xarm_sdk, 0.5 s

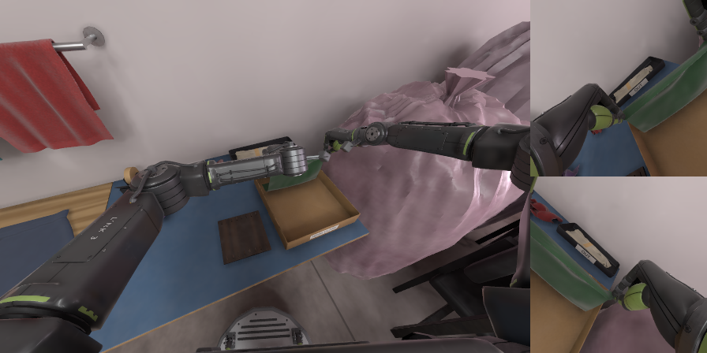R 654 -281 979, 24 9 -97, 85 46 25, 0, tips 8 43 123, 17 46 124, 6 45 62, -10 43 56, -22 42 51. L 571 -71 980, 24 9 -97, -96 -15 -25, 0, tips 8 -45 124, 17 -48 125, 6 -46 63, -10 -43 56, -22 -42 51. Base. Head -3 46. Camera 105 -7 1423, 69 -3 -72, -5 -100 0
right.set_servo_cartesian([654.3, -280.6, 979.4, 165.3, 2.1, 117.5])
right.set_gripper_position(0)
right.move_thumb(8.2, 42.6, 123.2)
right.move_index(17.4, 46.4, 123.9)
right.move_middle(6.1, 45.0, 62.3)
right.move_ring(-10.0, 43.2, 55.8)
right.move_little(-21.8, 41.7, 50.5)
left.set_servo_cartesian([571.3, -70.5, 980.1, -165.2, 2.7, -80.3])
left.set_gripper_position(0)
left.move_thumb(7.8, -45.3, 124.2)
left.move_index(17.5, -47.7, 124.5)
left.move_middle(6.3, -46.2, 62.8)
left.move_ring(-10.4, -42.7, 55.8)
left.move_little(-22.0, -41.6, 50.5)
base.move(0.0, 0.0, 0.0)
head.move(-2.9, 46.1)

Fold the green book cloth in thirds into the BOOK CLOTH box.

right.set_servo_cartesian([659.7, -278.7, 957.1, 165.2, 2.2, 117.5])
right.move_thumb(17.1, 62.1, 115.4)
right.move_index(20.2, 30.5, 115.9)
right.move_ring(-10.1, 43.4, 55.7)
right.move_little(-21.4, 41.7, 50.5)
left.set_servo_cartesian([576.5, -67.7, 957.1, -165.3, 2.7, -80.2])
left.move_thumb(16.7, -68.0, 116.0)
left.move_index(21.3, -27.3, 114.3)
left.move_middle(6.4, -44.7, 62.8)
left.move_ring(-10.7, -43.0, 55.8)
left.move_little(-21.5, -41.6, 50.4)
base.move(-0.1, 0.2, 0.0)
head.move(-3.0, 46.1)
